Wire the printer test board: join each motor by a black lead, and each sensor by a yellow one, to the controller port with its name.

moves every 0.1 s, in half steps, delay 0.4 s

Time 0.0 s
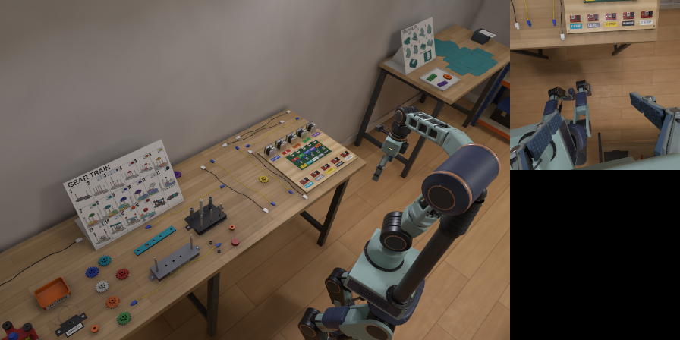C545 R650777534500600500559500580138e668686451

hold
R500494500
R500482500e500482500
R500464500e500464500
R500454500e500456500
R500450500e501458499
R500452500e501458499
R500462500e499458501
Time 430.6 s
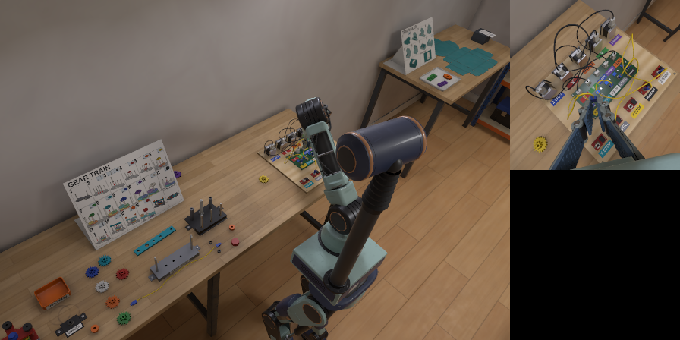C545 R588812608502593536599492515011e558698514

B489505500
hold
hold
hold
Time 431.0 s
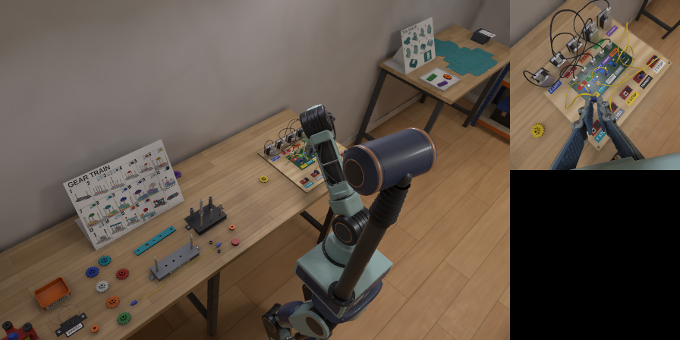C545 R591812595502593537599492515011e561698502

hold
hold
R507498507501496501500
R517494517504488502500
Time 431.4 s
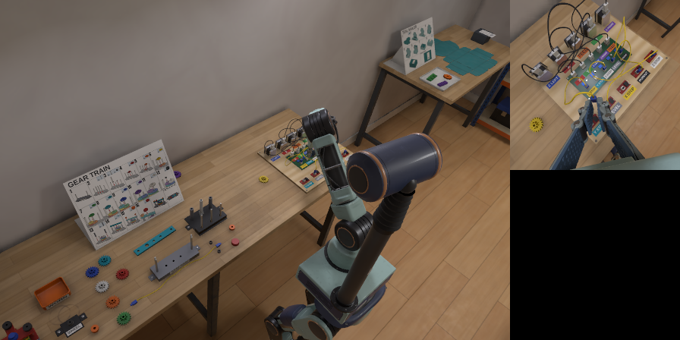C545 R592812592502593536599492515011e562698499

R535490530508478506500
R550488541512470511500
R572488548518462514500
R585490545523456517500e637504539
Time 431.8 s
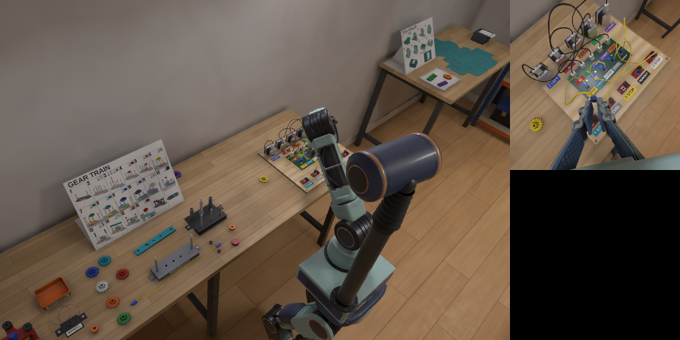C545 R593812593501593537598492517011e565697500

R586498525527456521500e640514534
R576512504530460524500
R557526486528468523500
R540538478522476518500
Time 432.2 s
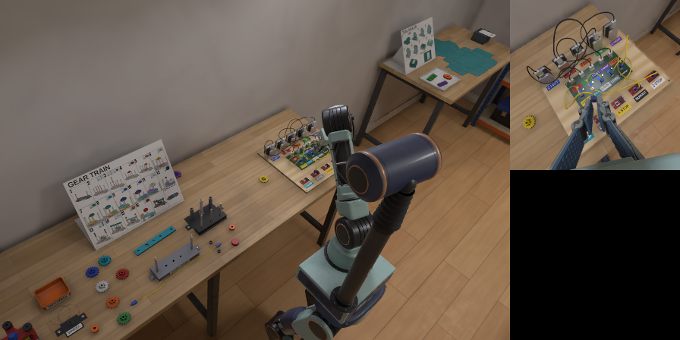C545 R605810601485589544592496540011e589696507

R517544480513486512500
R502546490507494507500
R494546500
R493544507
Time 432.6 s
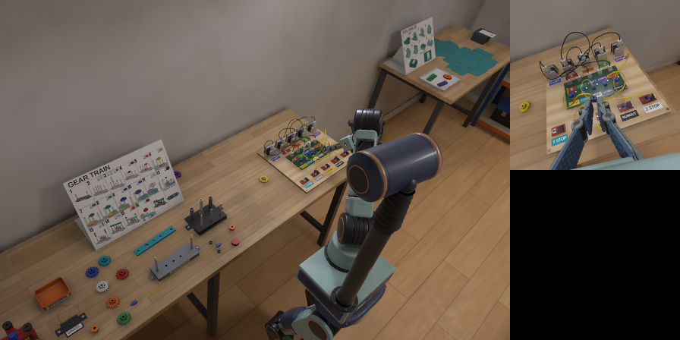C545 R620814600459575552578500563011e613703512

R493538507
R494530505
R497520505
R497512503
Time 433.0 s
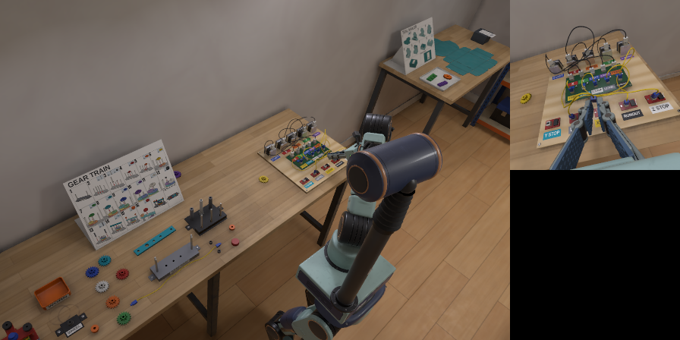C545 R620823599453570553575500566011e617708515

R499504501
hold
R500500500
hold
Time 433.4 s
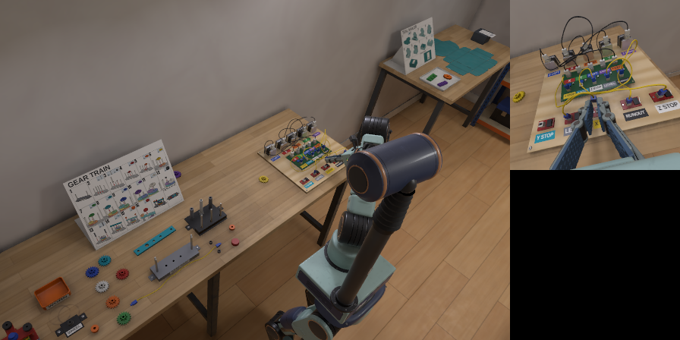C545 R619830600453571553575500566011e618713518

hold
R503512495500498500500
R508522491499498499500
R507520493
R503512497
R500510500
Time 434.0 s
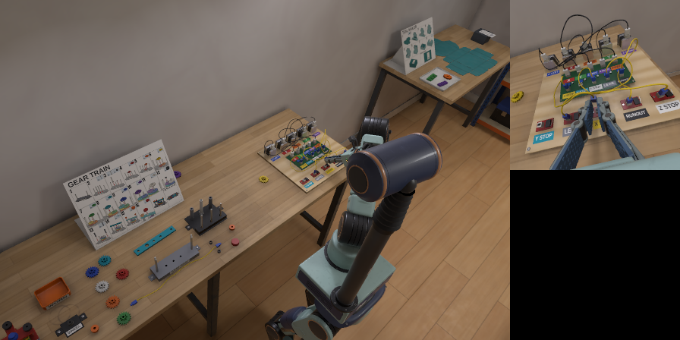C545 R619830600453571553575500566011e618713518

R500512500
R500512500
R500510500
R500508500
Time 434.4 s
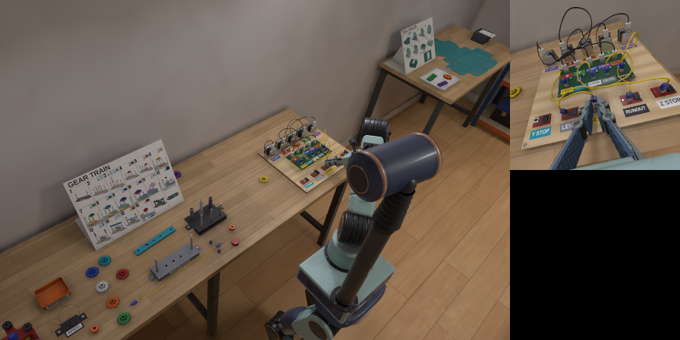C545 R620834599453571552574500567011e619715519

R500508500
R500508500
R500510500
R500514500
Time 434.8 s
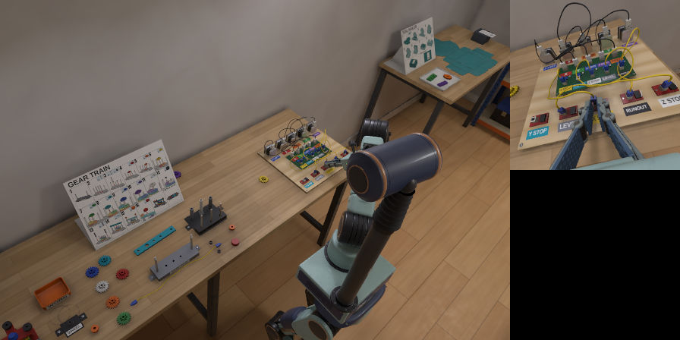C545 R620836599453571552574500567011e620717519

R500518500
hold
R500518500
hold
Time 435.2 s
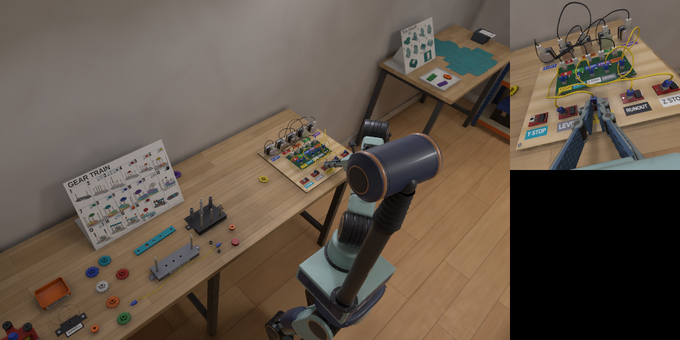C545 R620837599453571553574500567011e620718520

hold
R501506499
R501494499
R501494499
hold
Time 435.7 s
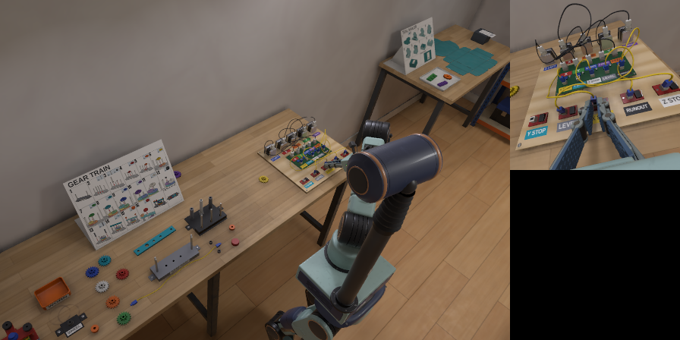C545 R620837599452570553574500567011e621718520

R500504500
R500508500
R500508500
R500510500
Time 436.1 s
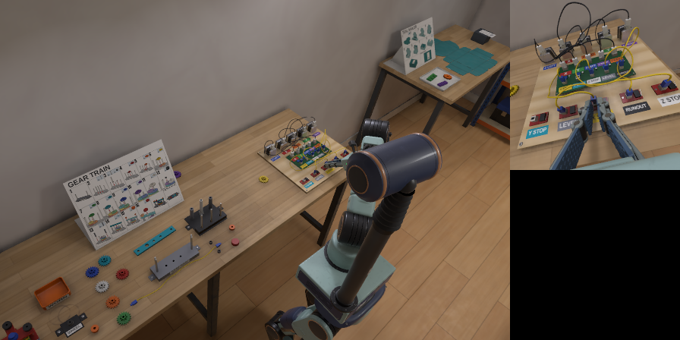C545 R620836598453571552574500567011e620717519

R500514500
R500516500
hold
R500516500
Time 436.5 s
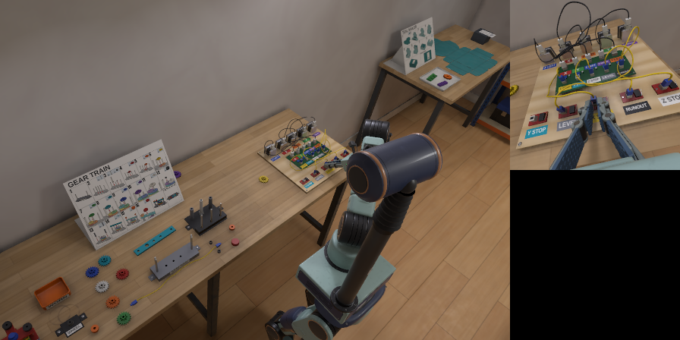C545 R620837598453571553574500567011e620718520

hold
hold
R501504499
R502494496
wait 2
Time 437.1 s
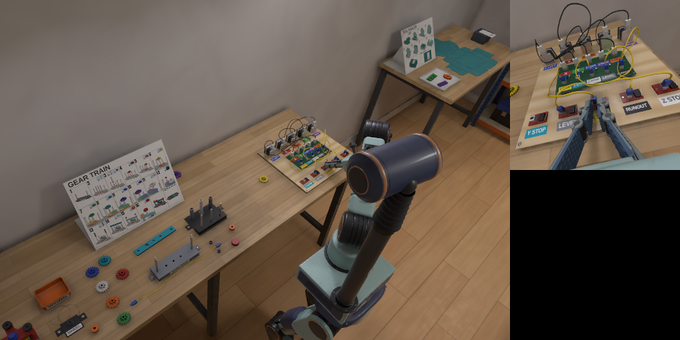C545 R620837598452570553574500567011e621718520

R500504500
R501508501
R500508500
R500510500
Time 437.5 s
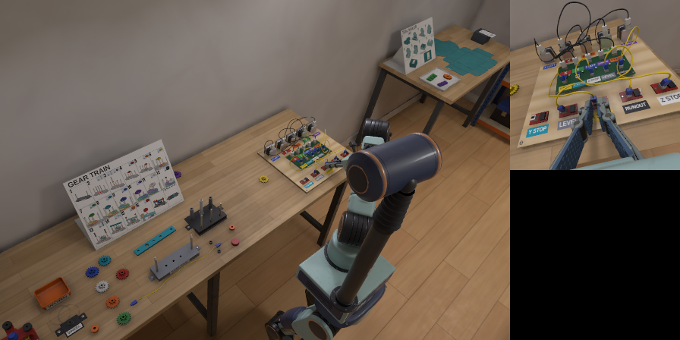C545 R621836598453571552574500567011e620717519

R500514500
R500514500
R500514500
hold
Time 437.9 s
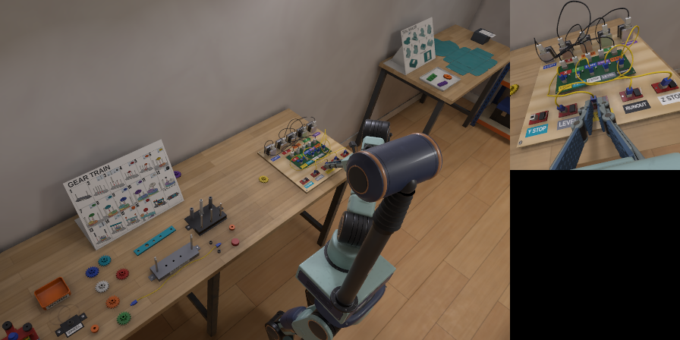C545 R621837598453571552574500567011e621717519

hold
R500520500
R501526499
R501530499e492516509
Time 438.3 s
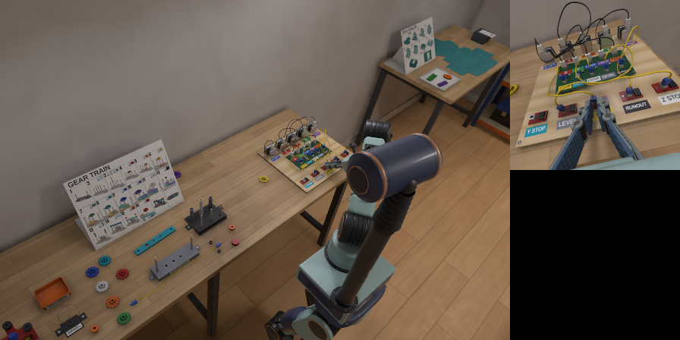C545 R621838598452570553574500567011e621718520

R501534499
R500534500
R500532500
R499522501
R499512501
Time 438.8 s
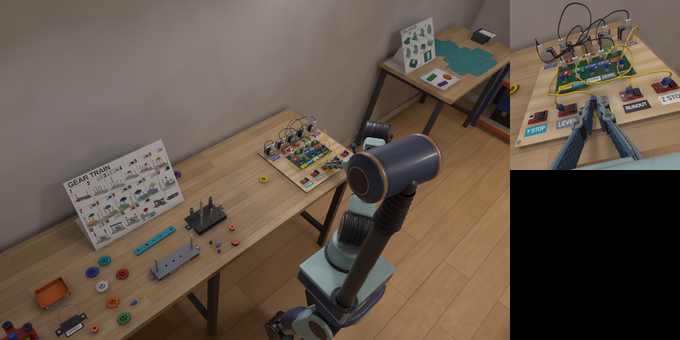C545 R621838598452569554574500567011e622719520

R497506503
R497502503
hold
hold
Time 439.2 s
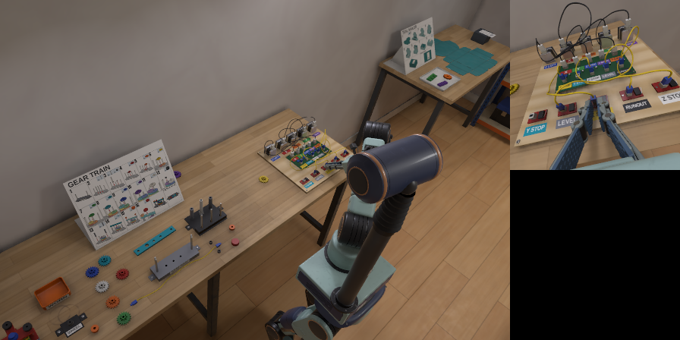C545 R621838598452569554574500567011e622719520

R497500503495500494500
R497498503487498488500
R496496504484498485500
R496498504485500486500
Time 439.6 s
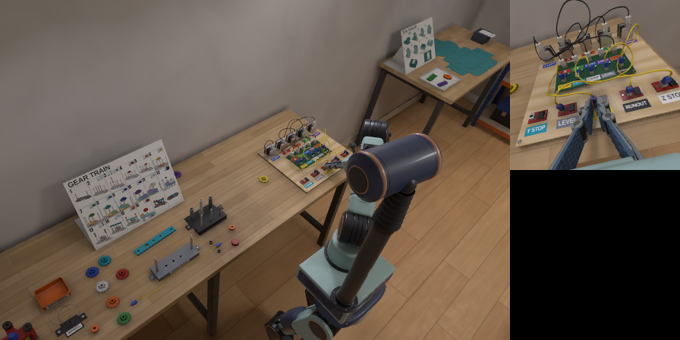C545 R621838598453571552574500567011e620718520

R497502503
R499508501497500497500
R499512501
R499514501
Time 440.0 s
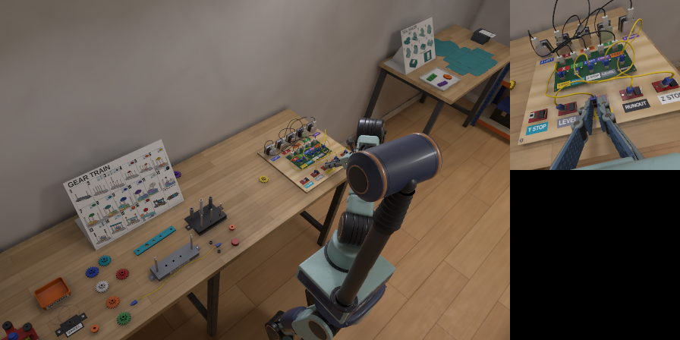C545 R620837598458578546574500567011e614716520

hold
hold
R500520500
R501524499
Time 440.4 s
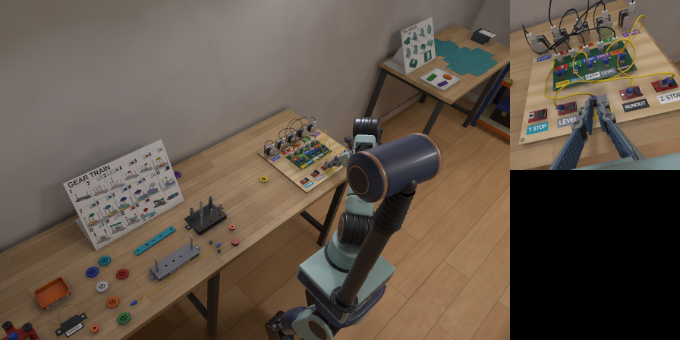C545 R620837599461581543574500567011e612716520

R501530499
R501530499
R501528499
R501524499
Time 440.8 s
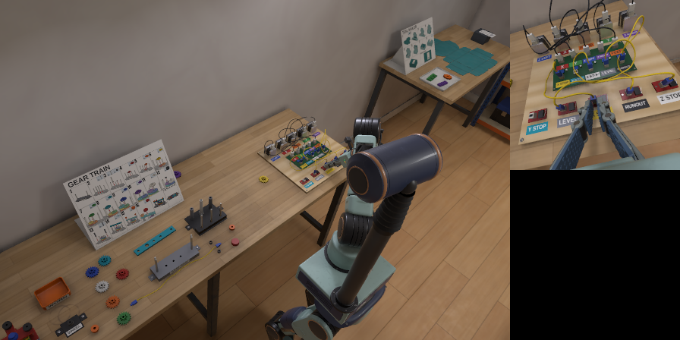C545 R620837599460581544574500567011e612716521

R500516500
R500506500
R500500500
R500496500
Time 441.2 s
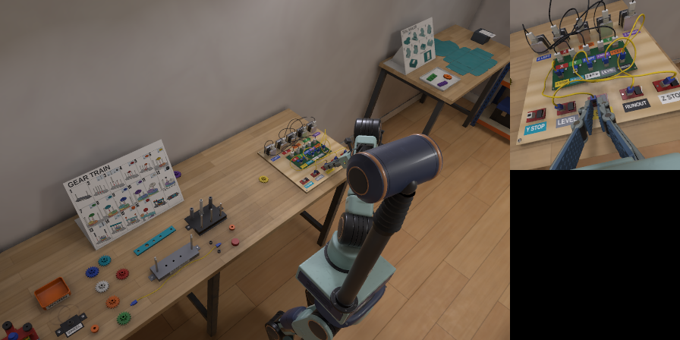C545 R620838599460580544574500568011e613717521

hold
hold
R500498500501500501510
R500500500
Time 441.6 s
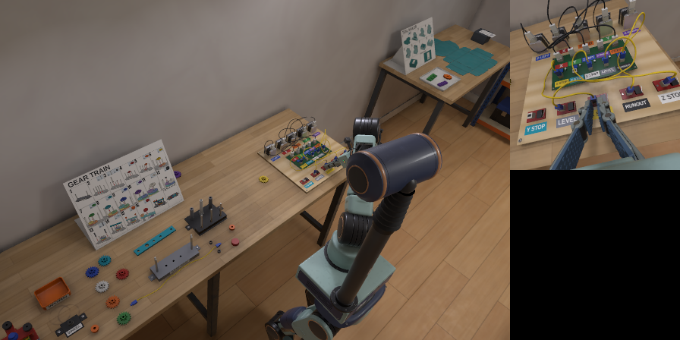C545 R620838599461582543574500567011e612716521

R501502499500498500500
R501502499
R506496495
R512490487
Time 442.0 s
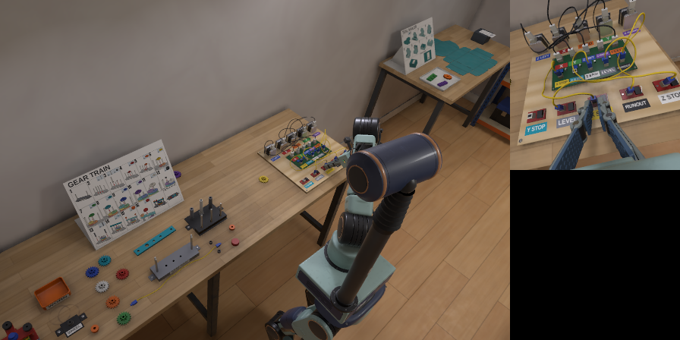C545 R620838599461581543574500567018e612716521

R524480476
R532468469500500500511
R532446466
R527422468e493446466
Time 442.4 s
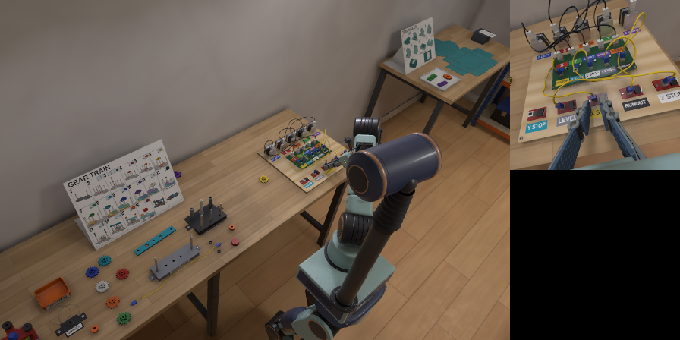C545 R621837598461582543573500568021e612716520

R529404469
R527400470
R520420477
R514446485
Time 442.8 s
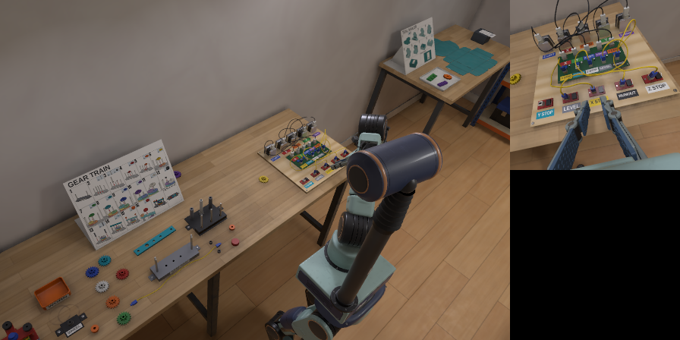C545 R628825590461581543574500567032e614706514

R505476493
hold
R500500500
hold
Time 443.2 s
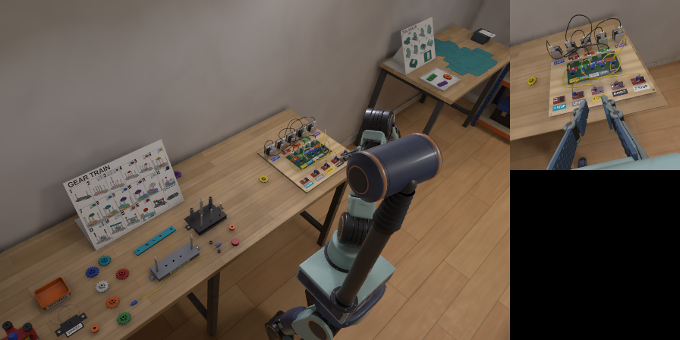C545 R632808585461581543574500567032e612695506

R499500499
R491500492497504497500
R480502483493508493500
R460502464488512489500
R441502443481518485500
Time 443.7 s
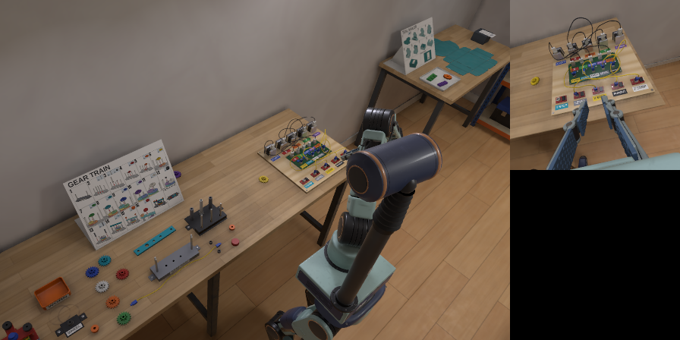C545 R633807585461581543574500568032e612695505

R425502425474526480500e403452445
R412502413467530478500e387460440
R406504410463532479500e387472440
R408504408461532481500e390488445
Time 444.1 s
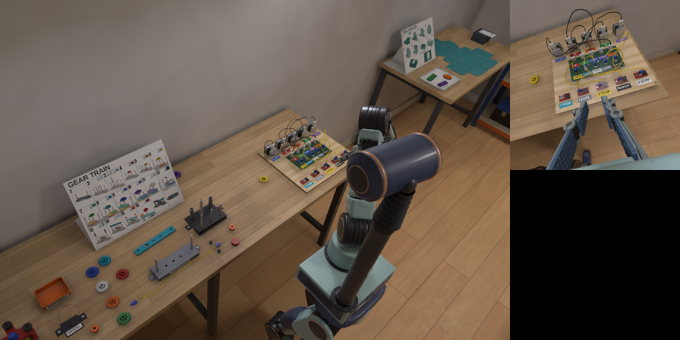C545 R626808579468586540578500562032e607691502

R408504408461532484500e391502453
R403502407460532485500
R404502404458534486500
R406502407458534489500
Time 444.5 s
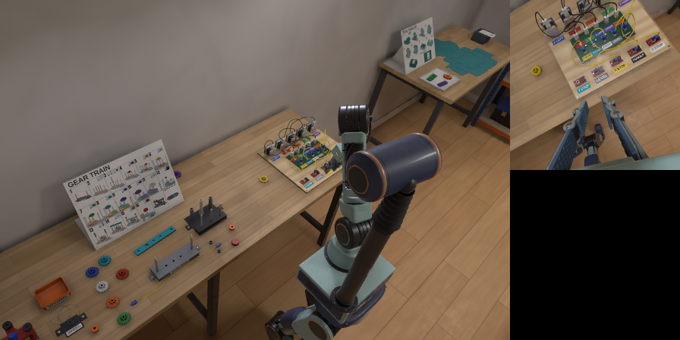C545 R605808559491597520592500540032e579681487

R405502405459532493500e433526479
R403500407463528495500e445522480
R402500408469526498500e459514472
R400502409476522500500e471504464
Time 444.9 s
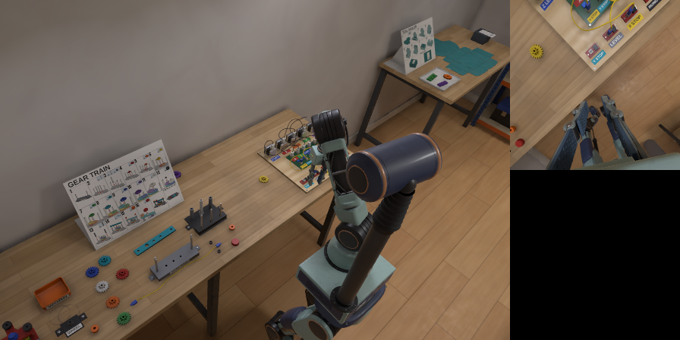C545 R586808542501600497598500519032e564683480

R400504409484518501500e479496452
R400504412490516501500e485488444
R400502412493514501500e489488440
R402502414496514501500e492490443
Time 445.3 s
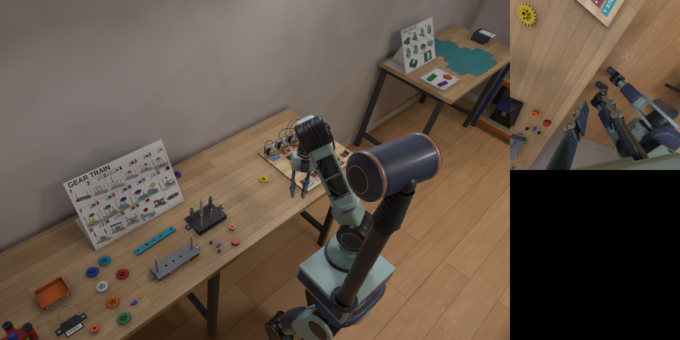C545 R565808523500597474600500499032e552687474

R400504412496514501500e493492444
R400504412494512502500e492496449
R402504414494514502500e491500451
R403504415494516502500e491502457
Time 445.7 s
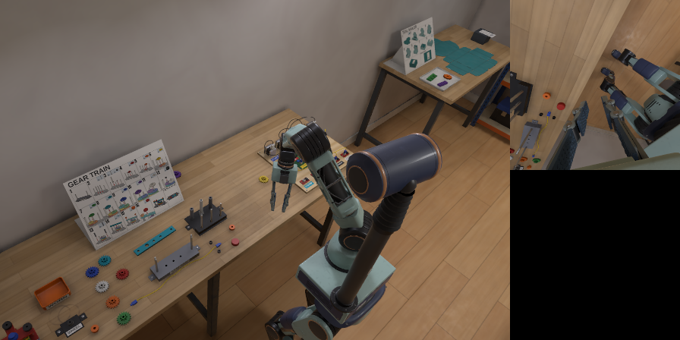C545 R543809504497595468599499487032e548685462

R400506415493520504500e488506462
R399506416488524505500e485510468
R398506419487526506500
R396508419485530508500
